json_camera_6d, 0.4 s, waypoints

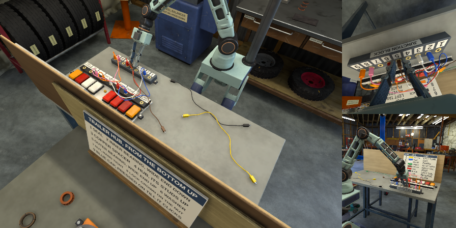R -221 -304 1170, -38 86 35, 81 49 -33, 22. Base. Camera 836, 3 -59 -81
{"arm": {"position": [-0.221, -0.304, 1.170], "rotation": [0.453, -0.155, 0.878, 0.809, 0.486, -0.331], "gripper": 0.022}, "base": [0.000, 0.000, 0.000]}

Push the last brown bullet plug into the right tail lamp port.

{"arm": {"position": [-0.198, -0.378, 1.083], "rotation": [0.705, -0.114, 0.700, 0.650, 0.499, -0.573], "gripper": 0.029}, "base": [0.000, 0.000, 0.000]}
